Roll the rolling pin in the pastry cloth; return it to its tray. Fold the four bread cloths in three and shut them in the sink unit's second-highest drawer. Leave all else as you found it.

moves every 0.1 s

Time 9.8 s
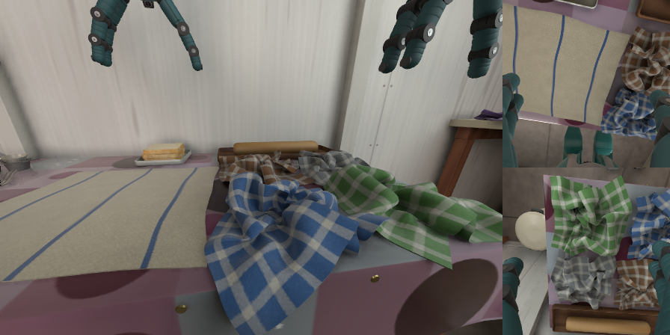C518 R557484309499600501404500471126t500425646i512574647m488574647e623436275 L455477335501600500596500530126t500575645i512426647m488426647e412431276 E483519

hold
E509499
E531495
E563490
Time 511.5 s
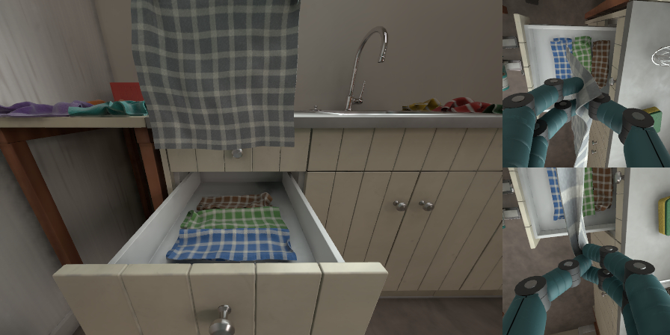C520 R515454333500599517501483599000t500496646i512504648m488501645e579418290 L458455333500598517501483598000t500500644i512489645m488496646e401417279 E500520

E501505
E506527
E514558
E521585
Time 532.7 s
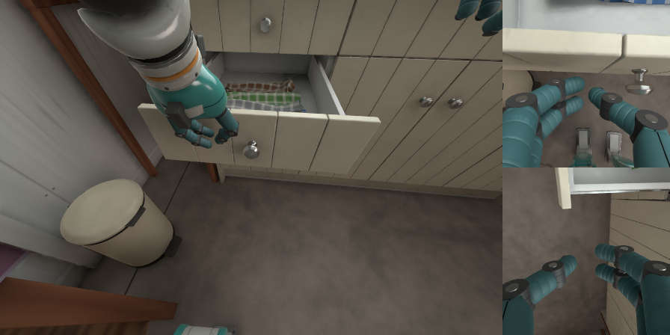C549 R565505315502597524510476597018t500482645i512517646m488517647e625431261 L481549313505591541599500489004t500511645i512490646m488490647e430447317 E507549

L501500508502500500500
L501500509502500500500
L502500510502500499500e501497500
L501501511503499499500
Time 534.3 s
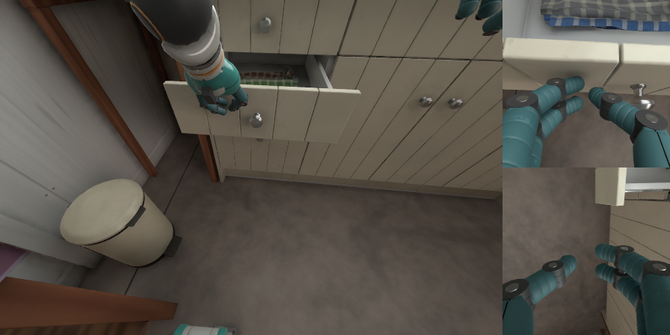C549 R565505315502597524510476597018t500482645i512517646m488517647e625431261 L485549344507578562599500489004t500511645i512490647m488490647e430450317 E507549

L503500526505500499500
L503500525506500500500e505502501
L503500525506500500500
L504500525505500499500
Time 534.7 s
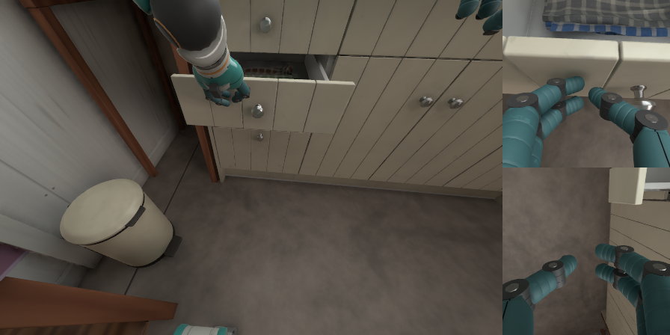C549 R565505315502597524510476597018t500482645i512517646m488517647e625431261 L486550354507574567599500490004t500511645i512490647m488490647e432451317 E507549

L503500525505500499500
L503500525505500499500
L503500525505500499500
L503500526504500500500e505504500
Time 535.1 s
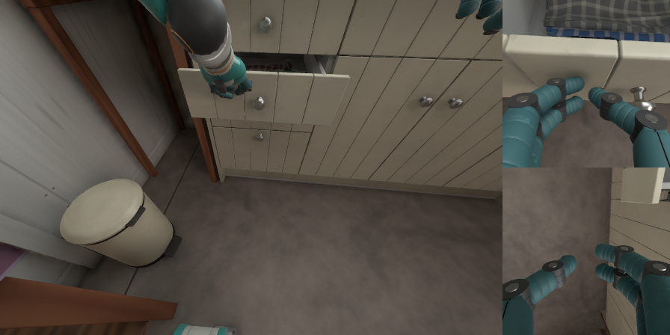C549 R565504315502597524510476597018t500482645i512517646m488517647e625431261 L487550363508569572599499490004t500511645i512490647m488490647e433454318 E507549

L503500526504500500500e507503500
L504500525504500499500e508505501
L503501524504500499500
L503500524503501500500
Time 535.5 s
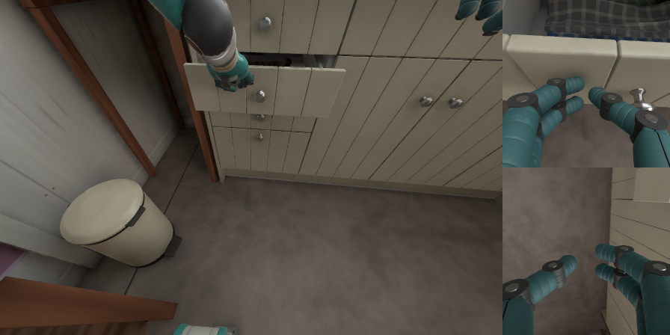C549 R565505315502597524510476597018t500482645i512517646m488517647e625431261 L488550375508565576600500490004t500511645i512490647m488490647e435456318 E507549

L503500525503501500500
L503500525504500499500
L503500524504500499500
L503500522503500500500
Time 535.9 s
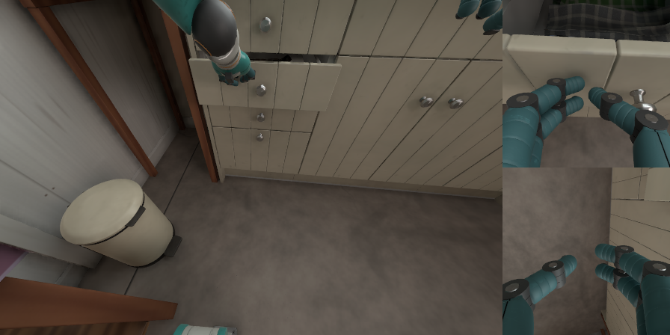C549 R565504315502597524510476597018t500482645i512517646m488517647e625431261 L489550385508561579599500490004t500511645i512490647m488490647e437460318 E507549

L503500519502500500500e510505500
L502500516502500500500i500499500
L502500514
L502500513501500500500
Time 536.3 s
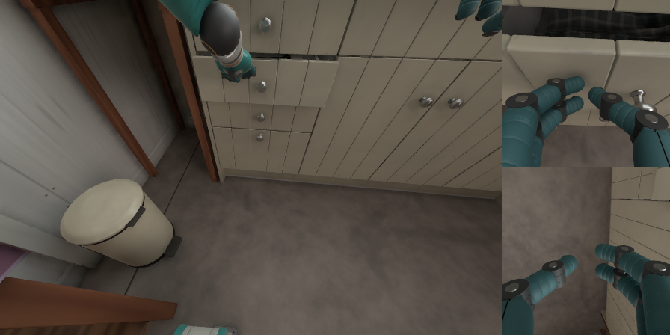C549 R565505315502597524510476597018t500482645i512517646m488517647e625431261 L490550392508559580599500490004t500511645i512490646m488490647e441462318 E507549

L502500512502500499500
L501500511
L501500508
L501500506i500499501
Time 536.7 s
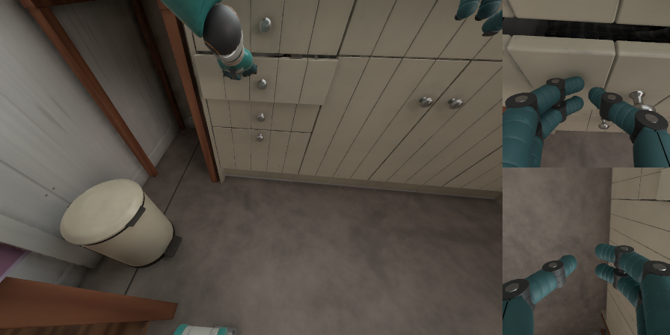C549 R565505315502597524510476597018t500482645i512517646m488517647e625431261 L490550396508558581600499490004t500511645i512490646m488490647e442464317 E507549

hold
hold
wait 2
L500501503
L501501505
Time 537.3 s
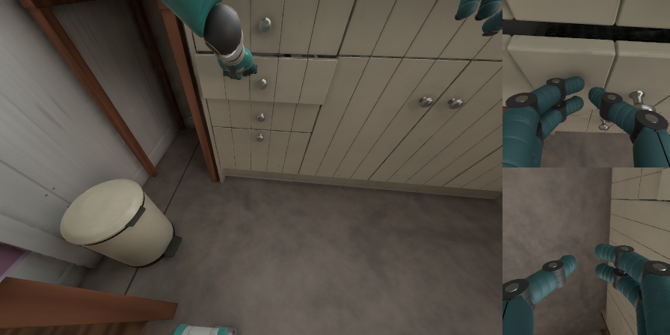C549 R565505315502597524510476597018t500482645i512517646m488517647e625431261 L490550396508558581600499490004t500511645i512490646m488490647e442465317 E507549

L501500505i500499501
L501500505
L501501505
L501501505
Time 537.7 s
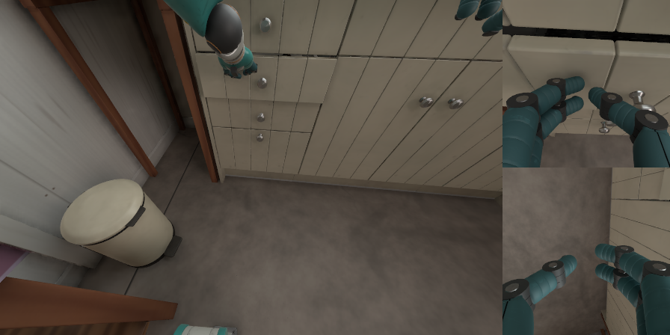C549 R565505315502597524510476597018t500482645i512517646m488517647e625431261 L490550398508558581600499490004t500511645i512490647m488490647e443465317 E507549

L501501505
L501501505
L501501504
L500501504
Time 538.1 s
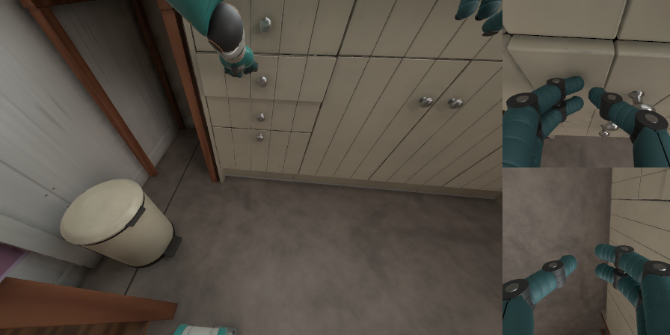C549 R565505315502597524510476597018t500482645i512517646m488517647e625431261 L491550401508558581600499490004t500511645i512490647m488490647e445466317 E507549

L500501504
L501500504i500501500
L501500503i500501499
L501500504
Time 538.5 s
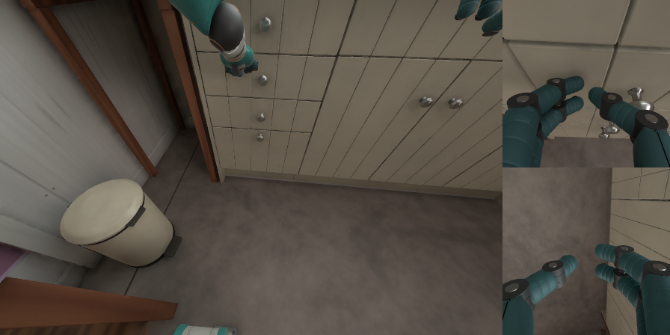C549 R565505315502597524510476597018t500482645i512517646m488517647e625431261 L491550403509558581600499490004t500511645i512490647m488490647e446467317 E507549

L501500505
L501500504
L500500504501500500500
L500500506i500499501
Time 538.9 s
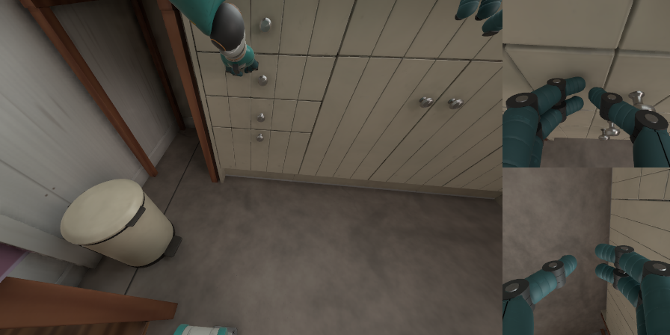C549 R565505315502597524510476597018t500482645i512517646m488517647e625431261 L491551404509558581600499490003t500511645i512491646m488490647e446468317 E507549

L500500500500500500500
hold
Li500498502
Li500498501
hold
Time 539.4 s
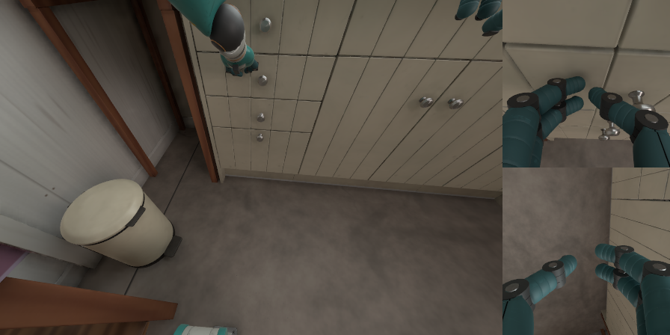C549 R565505315502597524510476597018t500482645i512517646m488517647e625431261 L491551404508558581600499490004t500511645i512491647m488490647e446468317 E507549

hold
Rt500495500i500505500m500506500 L499498497t500505500i500493501m500495500
Rt500487500i500514500m500514500 L498497492t500513500i500483501m500487500
Rt500479500i500521500m500521500 L497496486499501501500t500521500i500478500m500479500
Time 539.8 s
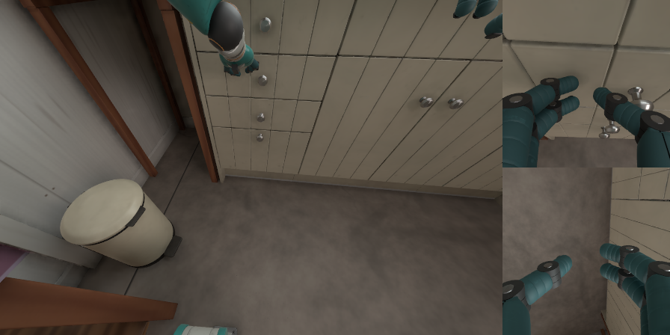C549 R565505315502597524510476597028t500477646i512522646m488522647e625431261 L491550402508558581600499490014t500516646i512484647m488486647e445467317 E507549

Rt500479500i500521500m500521500 L496495480t500525500i500475499m500474500
L495494478499500500500t500521500i500480499m500478500
L495494478498500500500
L494492477498500500500e489483501
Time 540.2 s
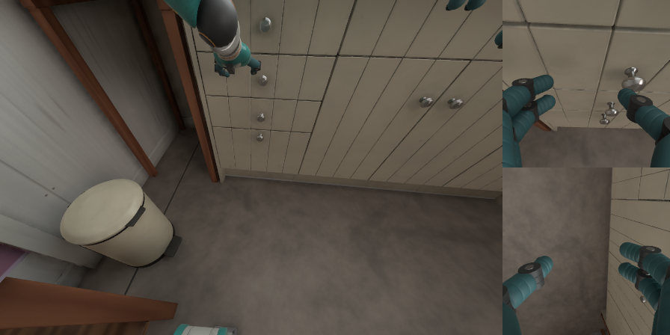C549 R565505315502597524510476597068t500457646i512541647m488542647e625431261 L489547393509559580599500489065t500541646i512459647m488460647e439461318 E507549

L493490475497499500500
Ri500501500 L490484474494497499500
L487480472492496497500t500501500
L486476470491495497500
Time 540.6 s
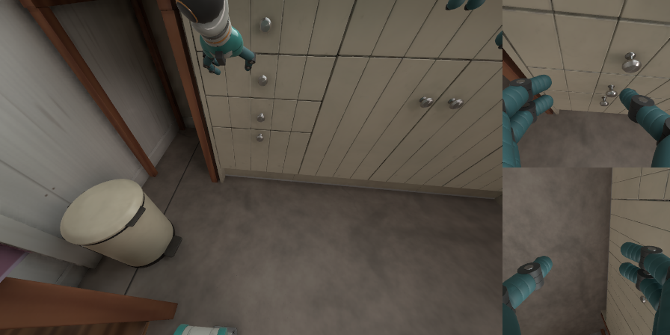C549 R565505315502597524510476597069t500456646i512543646m488542647e625431261 L484540379507566575600496494069t500544646i512457646m488458647e431451317 E507549

L486475469491494497500
L486475469491494496500e480469492
L485476469490494496500
L486475470490495497500
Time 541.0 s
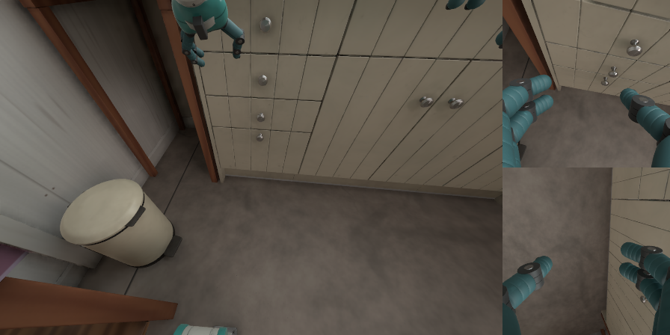C549 R565505315502597524510476597069t500456646i512543646m488542647e625431261 L478529365505575565599490503069t500544646i512457646m488458647e421438314 E507549

L486474470491495497500
L486474470491494497500e479474485
L485475470490494497500e478474483
L486476470490494497500e478477482
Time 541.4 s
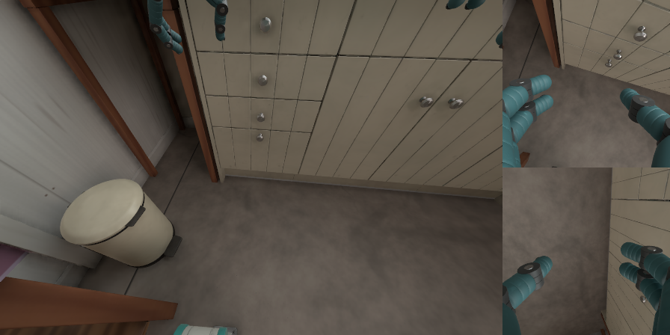C549 R565505315502597524510476597069t500456646i512543646m488542647e625431261 L472518351505584555598486513069t500544646i512457646m488458647e411427307 E507549

L487477471491495497500e478482482
L489482477493496497500e482486484
L493487486495497498500
L496495493
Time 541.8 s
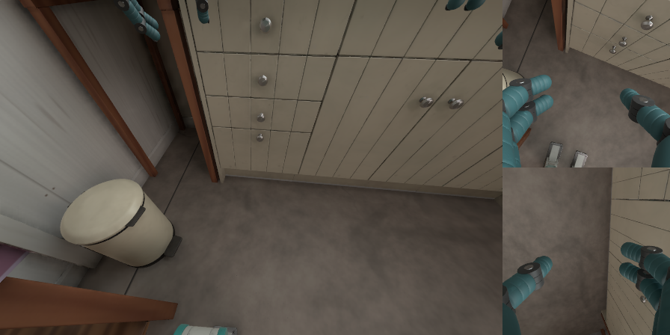C549 R565505315502597524510476597069t500456646i512543646m488542647e625431261 L468511342505588547597484520069t500544646i512457646m488458647e404420300 E507549

L499498498
hold
hold
hold
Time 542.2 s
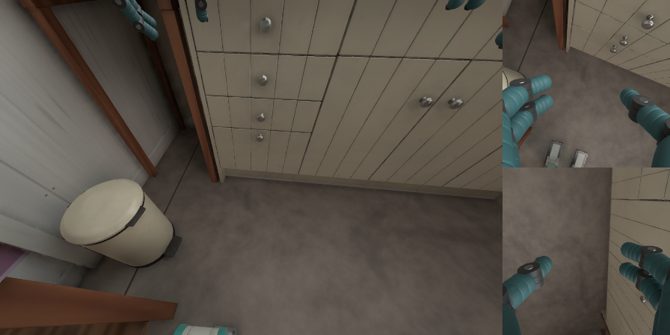C549 R565505315502597524510476597069t500456646i512543646m488542647e625431261 L468511342505588547597484520069t500544646i512457646m488458647e403420300 E507549

hold
hold
hold
hold
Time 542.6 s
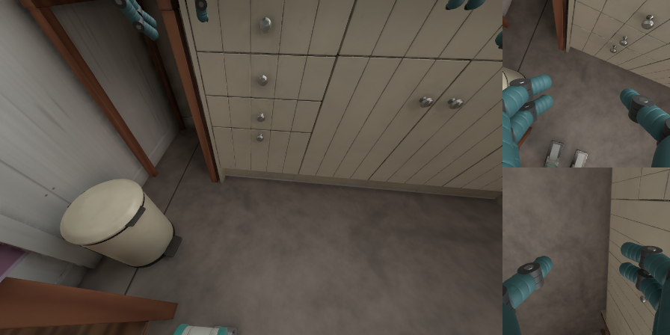C549 R565505315502597524510476597069t500456646i512543646m488542647e625431261 L468511342505588547597484520069t500544646i512457646m488458647e403420300 E507549

done
